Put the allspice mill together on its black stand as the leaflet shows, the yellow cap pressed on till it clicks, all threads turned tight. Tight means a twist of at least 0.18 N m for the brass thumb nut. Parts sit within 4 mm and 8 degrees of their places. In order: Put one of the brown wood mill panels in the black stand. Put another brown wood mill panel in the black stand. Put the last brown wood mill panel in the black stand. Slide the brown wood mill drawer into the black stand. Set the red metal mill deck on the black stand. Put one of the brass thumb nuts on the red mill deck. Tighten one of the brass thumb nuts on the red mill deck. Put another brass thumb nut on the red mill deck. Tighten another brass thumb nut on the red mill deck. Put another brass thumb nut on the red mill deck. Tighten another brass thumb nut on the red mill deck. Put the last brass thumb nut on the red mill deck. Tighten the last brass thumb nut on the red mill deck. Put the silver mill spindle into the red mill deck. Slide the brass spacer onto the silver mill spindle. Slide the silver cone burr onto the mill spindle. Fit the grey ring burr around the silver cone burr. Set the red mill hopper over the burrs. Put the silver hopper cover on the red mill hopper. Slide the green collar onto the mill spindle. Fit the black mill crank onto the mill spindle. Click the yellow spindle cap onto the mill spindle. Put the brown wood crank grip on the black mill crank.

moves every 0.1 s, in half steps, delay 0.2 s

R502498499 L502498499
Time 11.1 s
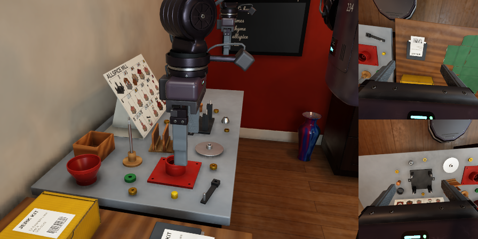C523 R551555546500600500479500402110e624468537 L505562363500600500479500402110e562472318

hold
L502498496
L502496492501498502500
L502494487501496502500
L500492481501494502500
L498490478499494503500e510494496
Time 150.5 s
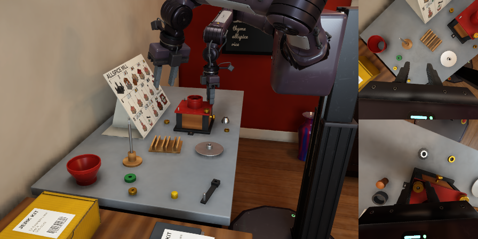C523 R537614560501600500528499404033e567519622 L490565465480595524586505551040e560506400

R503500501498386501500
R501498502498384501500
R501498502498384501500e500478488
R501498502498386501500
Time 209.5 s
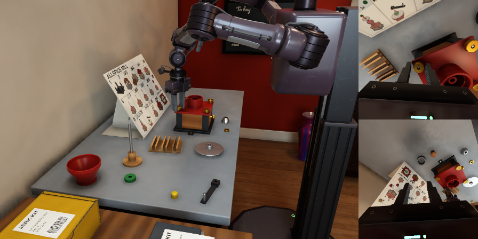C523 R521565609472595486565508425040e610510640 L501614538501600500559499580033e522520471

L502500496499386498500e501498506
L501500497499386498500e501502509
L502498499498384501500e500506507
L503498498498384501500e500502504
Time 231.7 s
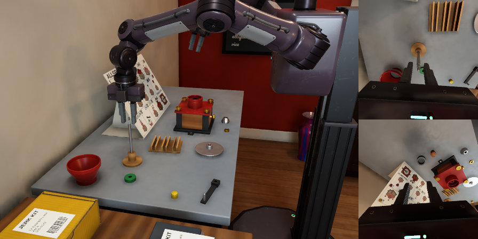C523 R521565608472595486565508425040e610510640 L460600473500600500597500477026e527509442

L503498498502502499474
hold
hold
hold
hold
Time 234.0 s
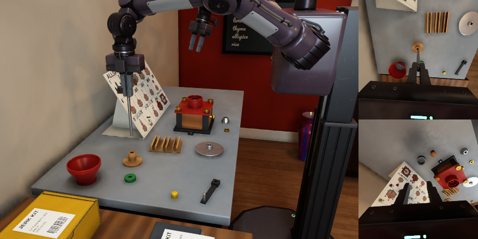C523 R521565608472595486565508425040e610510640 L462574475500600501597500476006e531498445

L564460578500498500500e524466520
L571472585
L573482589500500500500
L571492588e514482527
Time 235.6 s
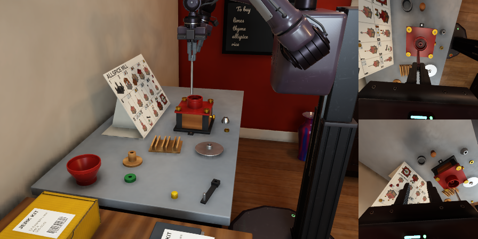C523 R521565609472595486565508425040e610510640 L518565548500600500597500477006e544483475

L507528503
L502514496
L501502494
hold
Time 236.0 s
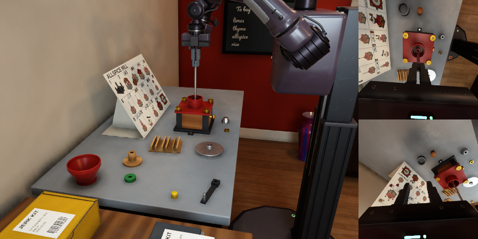C523 R521565609472595486565508425040e610510640 L520571550500600500597500477006e542486477

hold
hold
hold
hold
L500498496
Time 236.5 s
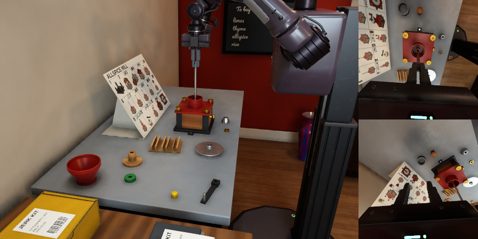C523 R521565609472595486565508425040e610510640 L520571550500600500597500477006e541486477

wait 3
L503500498
L503504498500498500500
L503508498
L502508499
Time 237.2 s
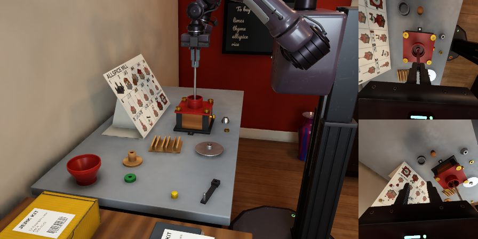C523 R521565609472595486565508425040e610510640 L519571550500600500597500477006e541487477

L501508497
L502506496
L502506496
L503506498
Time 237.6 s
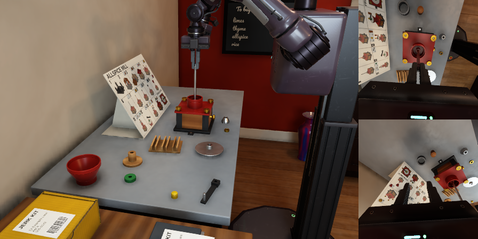C523 R521565609472595486565508425040e610510640 L519573550500600500597500477006e540487477

L503504498
hold
hold
L501508497502500499500
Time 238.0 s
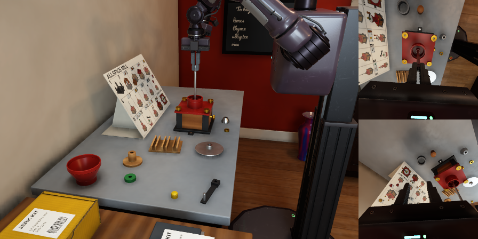C523 R521565609472595486565508425040e610510640 L520575550500600500597500478006e540488477

L501516497
L502518496502502499500
L502516496502502499520
L502510496
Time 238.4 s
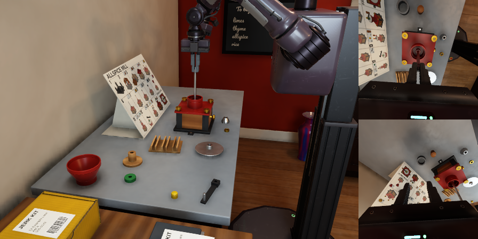C523 R521565609472595486565508425040e610510640 L519577550501600501597500478006e539489477

hold
hold
hold
hold
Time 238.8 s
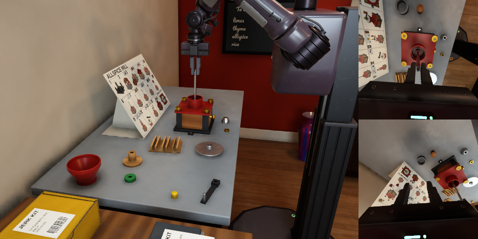C523 R521565609472595486565508425040e610510640 L519579550501600501597499477019e538490477

hold
hold
L502480499
L502458499500500500514
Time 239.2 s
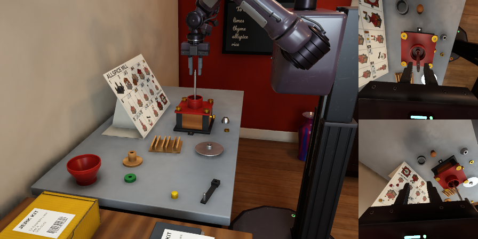C523 R521565609472595486565508425040e610510640 L519579550501600501597499477026e538490477

L502432496
L510422494504500500500
L540452480520500495500
L571498466537500491500
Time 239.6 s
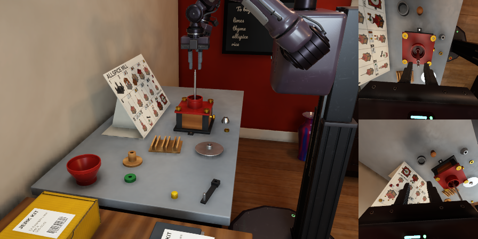C523 R521565609472595486565508425040e610510640 L520568550501600502597499477030e542485475

L583532456548500489500
L586552456549500488500e463582349
L581570464546500488500e476592374
L575580473540500489500e486592401
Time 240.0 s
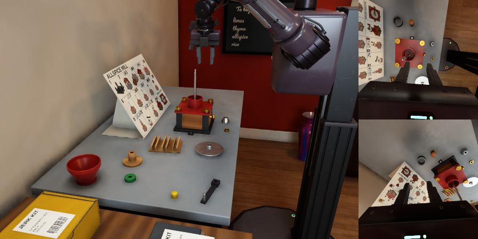C523 R521565608472595486565508425040e610510640 L534569543507595529597500476040e533496443

L558580480530500491500
L542576484522500494500
L528572485514500496500
L520566487511500498500
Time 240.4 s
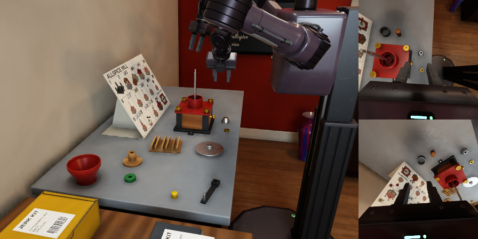C523 R521565608472595486565508425040e610510640 L547584538513584552597500477040e531510429

L515566491509500499500
L512566493506500499500e493544493
L510566494504500500500e493540500
L509566495504500500500e493542504
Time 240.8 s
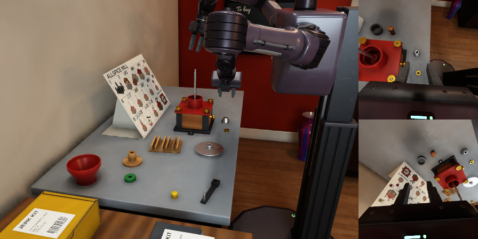C523 R521565609472595486565508425040e610510640 L552600536514579560597500477040e530523424

L505566497
L505562497502500499500
L503550498
L501534497
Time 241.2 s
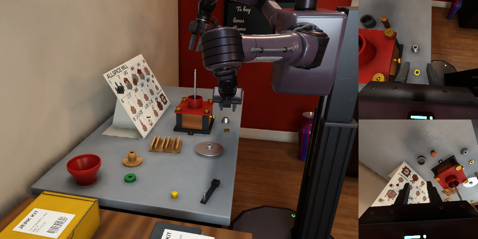C523 R521565609472595486565508425040e610510640 L553616535515577562597500477040e528534425

L502516496
hold
L502498499
hold
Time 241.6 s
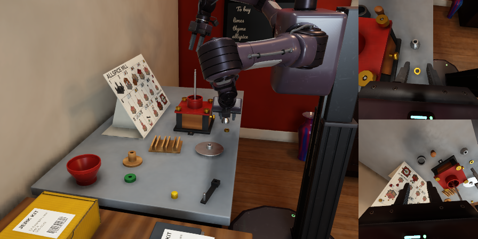C523 R521565609472595486565508425040e610510640 L553623535515577562597500477040e528537425

hold
hold
L501516497
L501534497
L503544498503500501500
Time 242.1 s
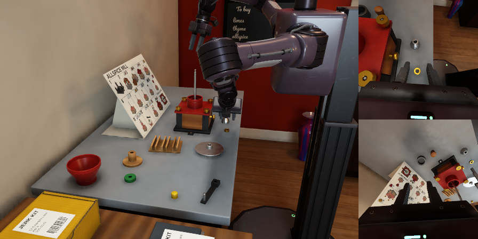C523 R521565609472595486565508425040e610510640 L553624535515577562597500477040e527538425

L502546496
L501538497
L502524499
L502512499
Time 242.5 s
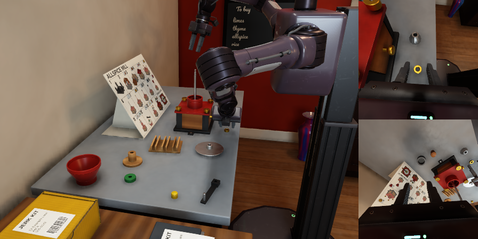C523 R521565609472595486565508425040e610510640 L553633535515576563597500477040e527543426

hold
hold
L501498497500500500460
hold
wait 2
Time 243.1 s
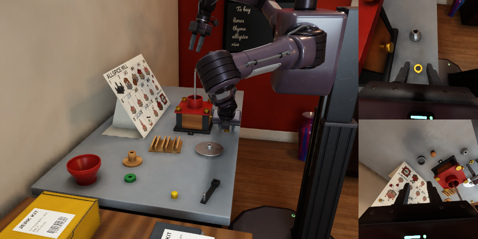C523 R521565609472595486565508425040e610510640 L553635535515576563597500477040e527545427

hold
hold
hold
hold
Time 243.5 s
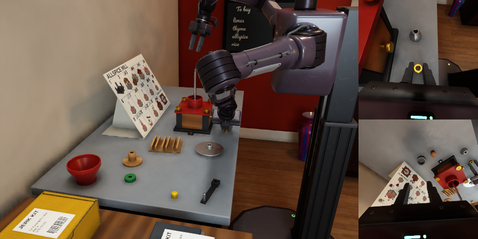C523 R521565609472595486565508425040e610510640 L553635535515576563597500477021e527545427

L502482499e497482502
L502460499
L502436499
L499418498
L496410500
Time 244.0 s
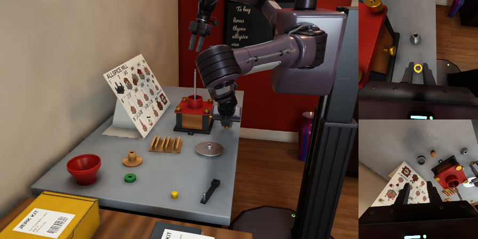C523 R521565609472595486565508425040e610510640 L553629535515576563597500477021e527542427

L492410502
L487410506
L484408508e511444495
L477406512e512442500
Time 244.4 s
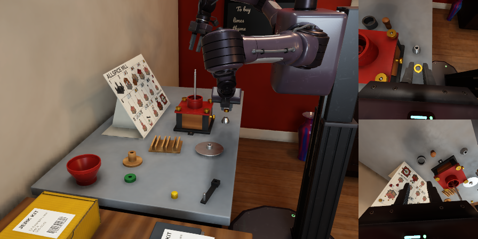C523 R521565609472595486565508425040e610510640 L552610536515576563597500477021e529532423

L469404514
L460404520
L449406524
L438412529
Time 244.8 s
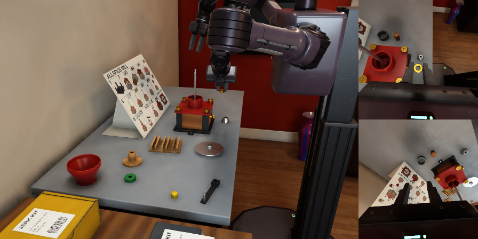C523 R521565609472595486565508425040e610510640 L545589539515577563597500477021e532520422

L431420533
L431432533e494466536
L436444530
L445470525
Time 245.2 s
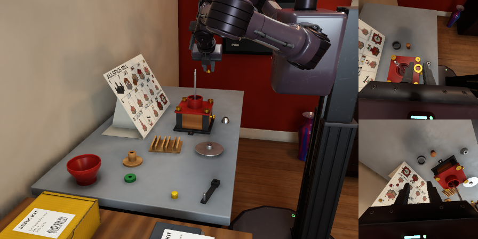C523 R521565609472595486565508425040e610510640 L531571546515576563597500476021e532512426

L458496519
L477516509500498500500
L494522501
L502516496
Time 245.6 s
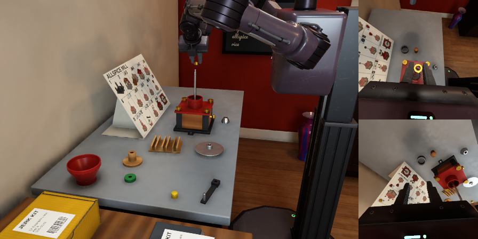C523 R521565609472595486565508425040e610510640 L520566551515577563597500476021e530508433

hold
hold
hold
hold
